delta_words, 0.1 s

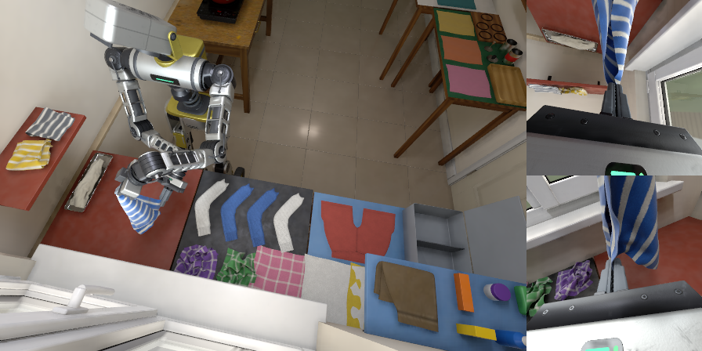R -402 1005 357, -43 34 -83, -89 0 46, 2. L -451 776 317, -73 67 -11, 0 -16 -99, 1. Base. Camera 1980, 2 90 44, 100 -2 0

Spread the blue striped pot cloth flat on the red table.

R right 0 tipaway 0 close 2 L right 0 close 1 B500500500
